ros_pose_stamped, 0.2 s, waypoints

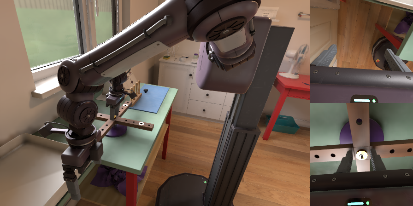R 510 39 89, 12 -1 -99, 9 100 0, 40. L 424 464 155, 0 0 -100, 0 -100 0, 110. Base. Camera 212 782 568, 11 -89 -45, -98 -16 7
right_pose: {position: {x: 0.5099, y: 0.0394, z: 0.0893}, orientation: {x: 0.044, y: 0.997, z: -0.004, w: 0.060}}
right_gripper: {position: 0.0399}
left_pose: {position: {x: 0.4238, y: 0.4637, z: 0.1551}, orientation: {x: 1.000, y: 0.000, z: -0.001, w: 0.001}}
left_gripper: {position: 0.1100}
base: {forward: 0.0000, left: 0.0000, turn_left: 0.000}

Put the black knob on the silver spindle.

right_pose: {position: {x: 0.5071, y: 0.0100, z: 0.1456}, orientation: {x: 0.044, y: 0.997, z: -0.003, w: 0.061}}
left_pose: {position: {x: 0.4237, y: 0.4635, z: 0.1552}, orientation: {x: 1.000, y: 0.000, z: 0.000, w: 0.000}}
